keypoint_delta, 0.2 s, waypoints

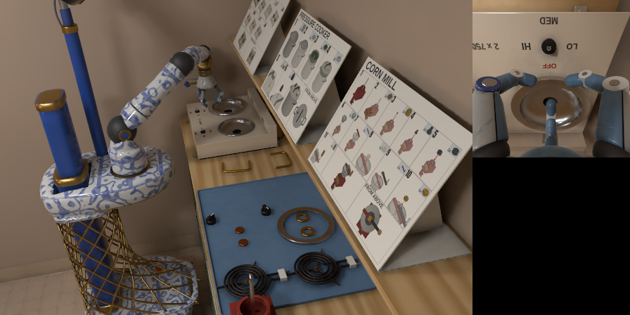R -203 930 2051, 0 100 0, 33 0 94, 49, tips 0 -33 133, 28 16 133, -28 16 133. Base. Camera 1034, -4 52 86, 100 8 0

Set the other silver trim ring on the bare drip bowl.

R500500500498500496501500504t500500500i500500499m500500499 B500499500
